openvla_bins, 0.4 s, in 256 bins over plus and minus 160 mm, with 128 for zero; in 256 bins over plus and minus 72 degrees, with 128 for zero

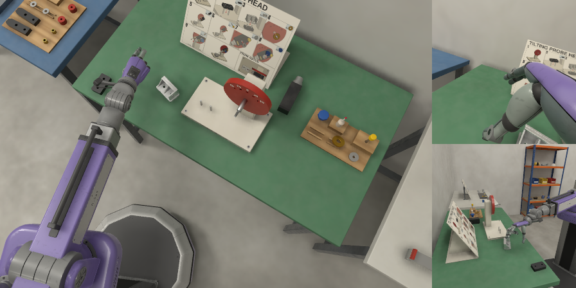R -300 -295 1200, -17 -31 94, 52 -84 -18, 93, tips 15 -10 122, 24 103 119, 6 105 123, -8 31 78, -19 32 71. Base. Camera 1201, -1 -27 -96

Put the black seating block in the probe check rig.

70 141 149 105 129 125 255 128 128 128 128 128 128 128 128 128 128 128 128 128 128 128 128 128 128
